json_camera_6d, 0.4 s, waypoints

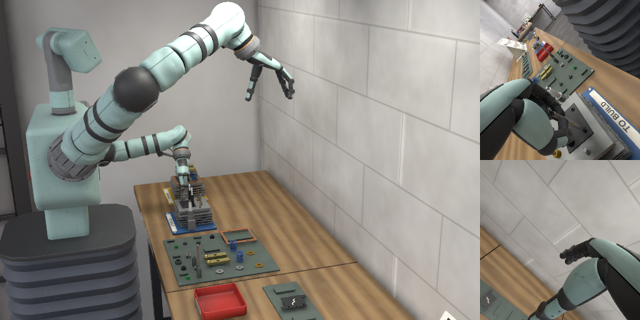R 69 -154 1434, 3 95 30, 97 -10 22, 81, tips 13 -10 103, 18 89 104, 3 90 105. L -209 110 2166, 1 97 23, -26 -22 94, 0, tips 14 -30 91, 16 -45 92, 5 -37 57. Base. Camera 1756, -3 -95 -30
{"right": {"position": [0.069, -0.154, 1.434], "rotation": [-0.240, -0.290, 0.926, 0.970, -0.100, 0.221], "gripper": 0.081, "thumb": [0.013, -0.010, 0.103], "index": [0.018, 0.089, 0.104], "middle": [0.003, 0.090, 0.105]}, "left": {"position": [-0.209, 0.110, 2.166], "rotation": [-0.964, 0.074, -0.254, -0.265, -0.219, 0.939], "gripper": 0.000, "thumb": [0.014, -0.030, 0.091], "index": [0.016, -0.045, 0.092], "middle": [0.005, -0.037, 0.057]}, "base": [0.000, 0.000, 0.000]}

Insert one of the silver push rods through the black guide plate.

{"right": {"position": [0.069, -0.154, 1.435], "rotation": [-0.240, -0.290, 0.926, 0.970, -0.098, 0.221], "gripper": 0.081, "thumb": [0.013, -0.010, 0.103], "index": [0.018, 0.089, 0.104], "middle": [0.003, 0.090, 0.105]}, "left": {"position": [-0.208, 0.136, 2.174], "rotation": [-0.964, 0.081, -0.252, -0.264, -0.215, 0.940], "gripper": 0.000, "thumb": [0.015, -0.032, 0.090], "index": [0.017, -0.042, 0.091], "middle": [0.005, -0.037, 0.058]}, "base": [0.000, 0.000, 0.000]}
